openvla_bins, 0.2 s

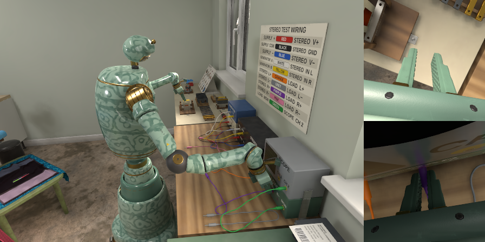R 372 296 908, 48 80 37, 3 40 -92, 10. L 20 -185 1761, 44 77 46, 25 39 -89, 23. Base. Camera 707, -7 -91 -41

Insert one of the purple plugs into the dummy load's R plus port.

128 128 128 128 128 128 54 128 128 128 128 128 128 53 128 128 128
